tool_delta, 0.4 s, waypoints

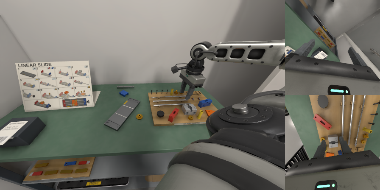R 221 286 404, -2 100 5, -21 -6 98, 44. L -451 143 13, 0 100 0, -73 0 -68, 110. Base. Head -43 36. Camera 445, 0 59 81, 100 0 0

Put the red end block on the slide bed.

R539476548505501442501 L499500500 B500500500
